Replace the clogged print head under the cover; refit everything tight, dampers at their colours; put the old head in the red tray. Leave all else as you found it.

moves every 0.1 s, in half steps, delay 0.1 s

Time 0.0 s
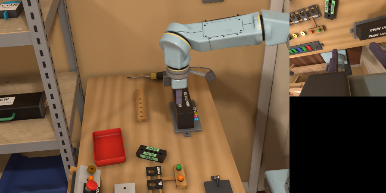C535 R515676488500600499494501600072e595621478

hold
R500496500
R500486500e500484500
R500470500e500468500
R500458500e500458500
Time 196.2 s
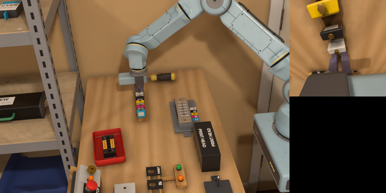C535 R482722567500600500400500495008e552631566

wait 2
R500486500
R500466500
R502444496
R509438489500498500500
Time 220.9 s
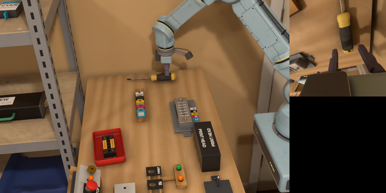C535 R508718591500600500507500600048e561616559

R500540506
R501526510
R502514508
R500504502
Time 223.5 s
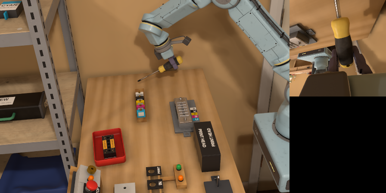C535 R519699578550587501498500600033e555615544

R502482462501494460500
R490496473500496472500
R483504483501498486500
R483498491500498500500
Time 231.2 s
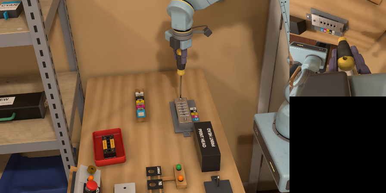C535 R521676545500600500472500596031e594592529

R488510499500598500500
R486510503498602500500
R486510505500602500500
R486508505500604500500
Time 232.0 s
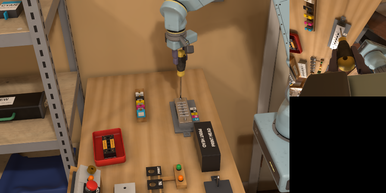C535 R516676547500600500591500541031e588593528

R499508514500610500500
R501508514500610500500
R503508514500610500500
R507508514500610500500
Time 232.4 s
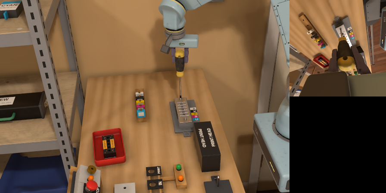C535 R516676549500600500593500462031e587593527

R507508510500584500500
R504508506500544500500
hold
hold
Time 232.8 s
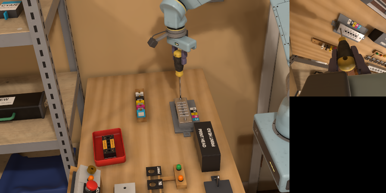C535 R517676551500600499564500423031e587593526

hold
R500498498
R500488496502494498500
R498488494500458500500
R493494490500418500500
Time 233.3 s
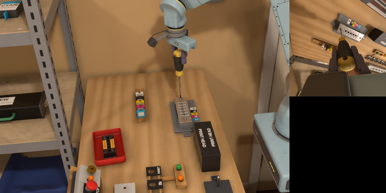C535 R517675550500600500574500433031e588593526

R495498490500400498500
R497500486500394498500
R499500486498392500500
R501500488498396500500
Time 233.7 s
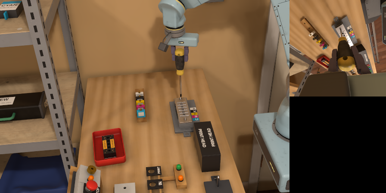C535 R516674548500600500600500495031e588593527

R505500488500398498500
R507500490500398500500
R509498489500398500500
R512498493500398500500
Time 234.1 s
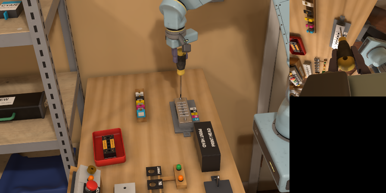C535 R517674545500600500569500573031e590593528

R512500495500396500500
R512500497500400500500
R512500499500400500500
R512500501500402500500e513498511
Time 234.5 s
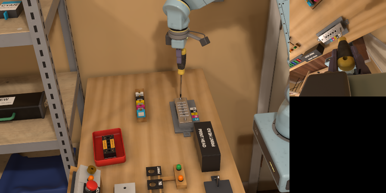C535 R520674545500600500508500600031e593592528

R512500505500402500500
R512498507500402500500
R510498505500404500500
R507500510500404500500
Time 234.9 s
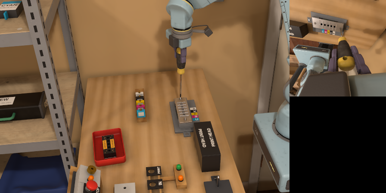C535 R522674546500600500440500580031e595591530

R505500512500402500500
R505500512500402500500
R503500512500400500500
R499500514500400500500
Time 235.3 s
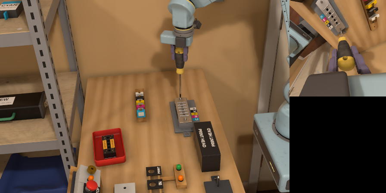C535 R523674548500600500402500518031e596591531

R497500512500402498500
R495498512500402498500
R495500510500412500500
R496502506500450500500
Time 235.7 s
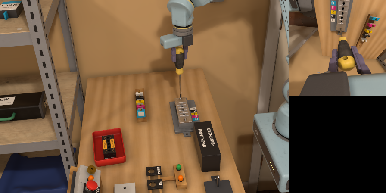C535 R522674551500600500419500442031e595592534

R498506500500484500500
R498510498
R502512498498512500500
R506508496498550500500
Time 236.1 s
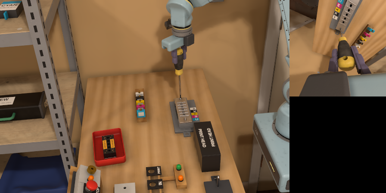C535 R522676551500600501422501437031e595592535

R507504490500584500500
R505504486500596500500
R503504486498598500500
R501504486498600500500
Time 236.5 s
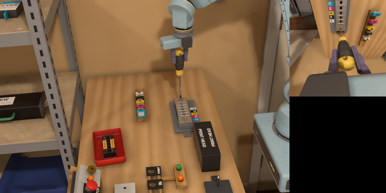C535 R523676549500600501400500492031e595592532

R497504486498600500500
R495504486498602500500
R493504488498602500500
R491504489498600500500
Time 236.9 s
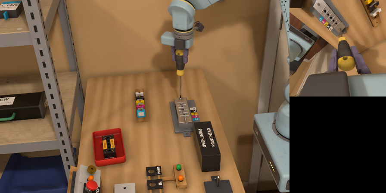C535 R523676546500600500422500562031e594592529

R491504491500598500500
R490504493500600500500
R488504495498600500500
R486504499498602500500
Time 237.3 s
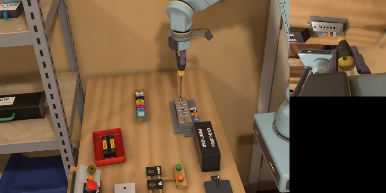C535 R521676545500600501484499599031e592592528

R486504499498602500500e486504505
R488504503498602500500
R488504505498602500500
R488506507500604500500
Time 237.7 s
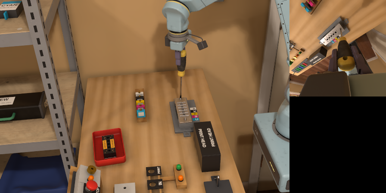C535 R518676545500600500557500582031e590593528

R491506509500604500500
R495506512498608502500
R497506512498608502500
R497506512500610500500
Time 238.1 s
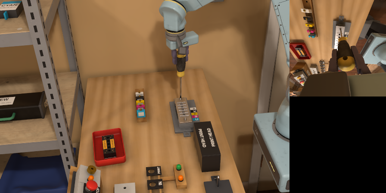C535 R516676548500600500600500509031e588593527

R499506514500612500500
R503506514500610500500
R507506514500608502500
R506506508500578500500
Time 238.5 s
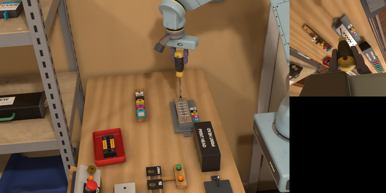C535 R516676550500600500581500441031e587593526

R504506504500534500500
hold
hold
R500496500
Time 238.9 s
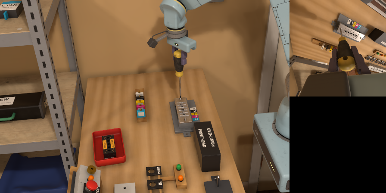C535 R517676551500600500564500423031e587593525

R500488500500494500500
R498488494500456500500
R493494490500416498500
R493500488500396498500
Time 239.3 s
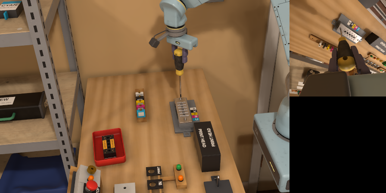C535 R516674549500600500590500457031e587593525

R497500486498390498500
R501500486498394500500
R501500488500398500500
R505500488500398500500
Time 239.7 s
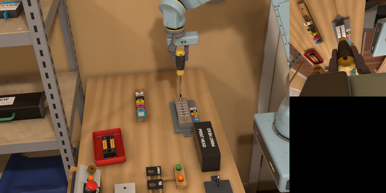C535 R516675547500600500597500525031e588593527

R507498490500396498500
R509498491500396498500e513498511
R512500493500396500500
R514500495498398500500
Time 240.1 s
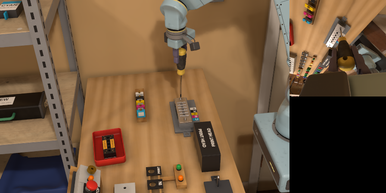C535 R518675545500600500551500586031e591592528

R512498495500400500500
R512500499500400500500
R512500503500402500500
R512500505500402500500
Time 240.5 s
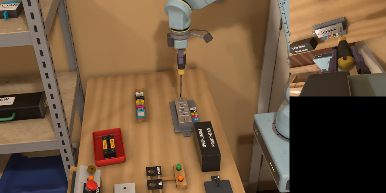C535 R521675545500600500470500595031e594592529

R510498505500404500500
R510498507500402500500
R507500510500404500500
R505500512500404500500
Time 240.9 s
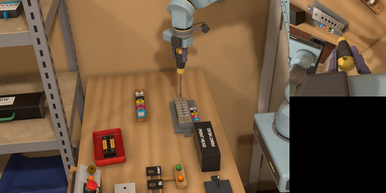C535 R523675546500600500419500558031e595591529

R505500512500404498500
R503500514500402498500
R499500512498400500500
R497500512498400500500
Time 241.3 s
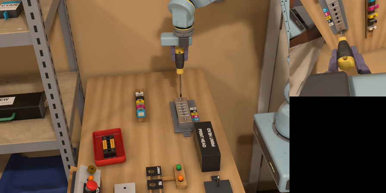C535 R523675549500600500401500488031e596592531

R495498512500402500500
R493500510500416500500
R496502504500454500500
R500506500
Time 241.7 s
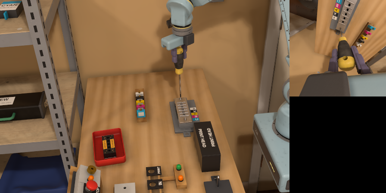C535 R522675551500600500422500437031e595592534

R500512500500498500500
R502512498500516500500
R504508494500554500500
R505504490500586500500
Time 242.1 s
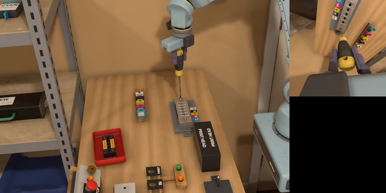C535 R523676550500600501409500458031e595592533

R505504488498598500500
R503504488500600500500
R501504486500600500500
R497504486500600500500
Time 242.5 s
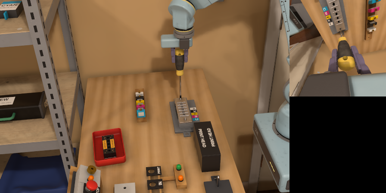C535 R523676548500600500402500522031e595592530

R497504486500600500500
R493504488500602500500
R491504491498600500500
R490504493498600500500
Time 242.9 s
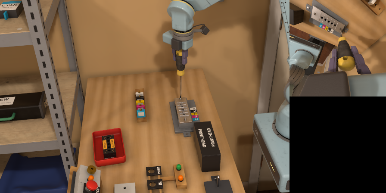C535 R522676545500600500451500587031e594592529

R490504493500600500500
R488504495500600500500
R488504497498600500500e488504505
R488504501498602500500
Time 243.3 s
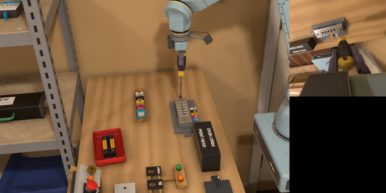C535 R519676545500600501514499599031e592592528

R488504503498602500500
R488504505500604500500
R488504507500606500500
R491504509498606500500
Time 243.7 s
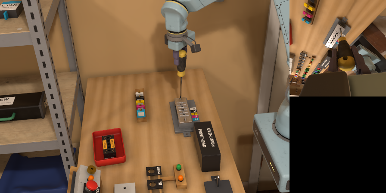C535 R517676546500600501579500562031e589593527

R493504510498608500500
R495504512500610500500
R499504512500610500500
R501504514500608502500
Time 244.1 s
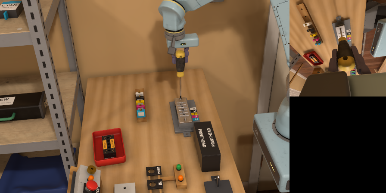C535 R516676548500600500599500487031e587594526

R505504514500612502500
R507504512500608500500
R504504508500574500500
R502504504500530500500
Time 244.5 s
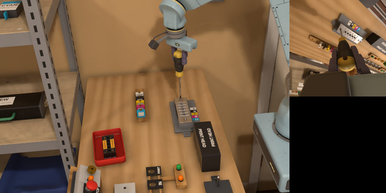C535 R517676551500600500566500425031e586594525

hold
hold
R502496500
R500488498500494500500
R498488494500456500500
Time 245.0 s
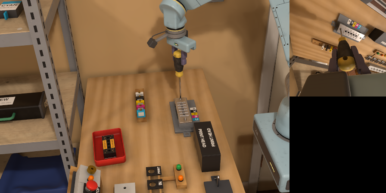C535 R517676551500600500564500424031e587593525

R493494490500414500500
R495498488500394498500
R497500486500394498500
R499500486498394500500
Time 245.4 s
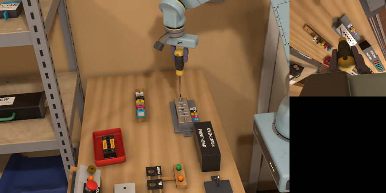C535 R516675549500600500597500476031e587593526

R503500488498396500500
R505500488500396498500
R507500488500398498500
R509500491500398500500
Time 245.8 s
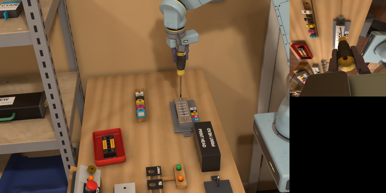C535 R517675546501600500586500552031e589593526

R512498493500396500500
R512498495500396500500
R512500497500398500500
R514500499500400500500
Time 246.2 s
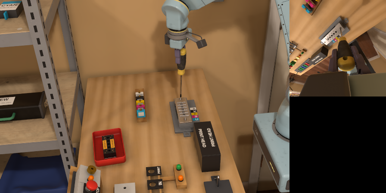C535 R519675545500600500525500597031e592592527

R512498501500402500500
R512498503500402498500
R510500507500404498500e509498513
R509500509500404500500
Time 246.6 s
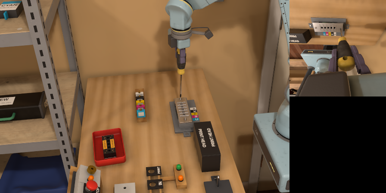C535 R522675545501600500453500588031e594591528

R507500512498404500500
R505500510498404500500
R505500512500402500500
R503498512500400500500
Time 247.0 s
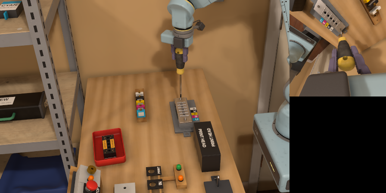C535 R523675548500600500403500525031e595591530

R499498512500402500500
R495500512500402500500
R495500512500402500500
R495500510500418500500
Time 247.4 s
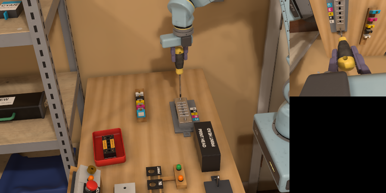C535 R523675550500600500408500462031e595592532

R498502506498454500500
R500506500
R500512498500498500500
R500514498500514500500
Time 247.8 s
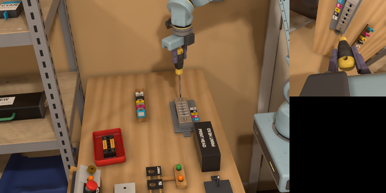C535 R522676551500600500423500436031e594592534

R504508494500554500500
R505504490500586500500
R505504488500598500500
R503504488498598500500
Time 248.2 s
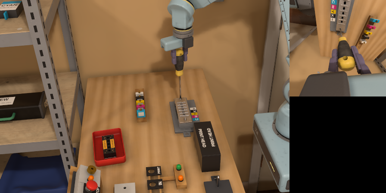C535 R523677549500600500401500485031e595592531

R501504486498600500500
R497504486500600500500
R495504486500602500500
R493504488498600500500
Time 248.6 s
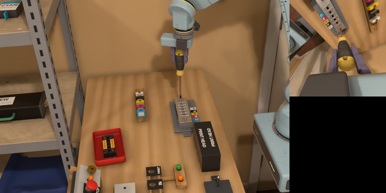C535 R523677547500600501412499547031e594591529

R491504489498602500500
R491504491500600500500
R490504493498600500500
R488504497498600500500
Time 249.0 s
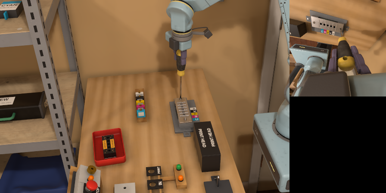C535 R521677545500600501468499595031e593592528

R488504497498602500500
R488504499500602500500
R488504503498604500500
R486504505498606500500
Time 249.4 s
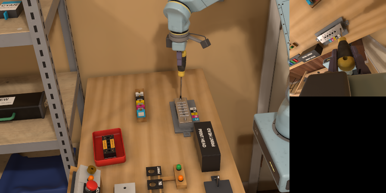C535 R519677545500600501541499591031e590592527

R488504507498604500500
R491504509498606500500e488504505
R493504510498606500500
R495504512498610500500
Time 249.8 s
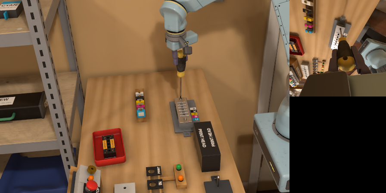C535 R516677547500600500593500536031e588593527

R499504512500608500500
R503504512500612502500
R505504512500610502500
R505504512500608500500
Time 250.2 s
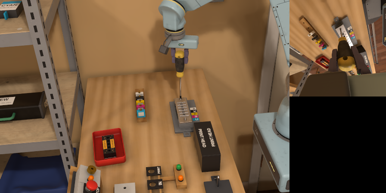C535 R516677549500600501590500456031e587593525

R504506508498572500500
R502504504500530500500
hold
hold
